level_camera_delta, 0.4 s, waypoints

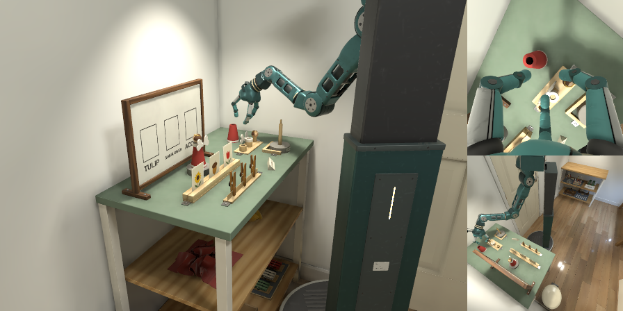R 44 423 1559, -23 95 23, 91 29 -31, 54, tips 0 -36 152, 31 18 152, -31 18 153. Base. Camera 548, 0 36 93, 100 1 0

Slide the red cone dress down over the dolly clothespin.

R450509530505500503501t500500500i500500500m500500500 B500500500
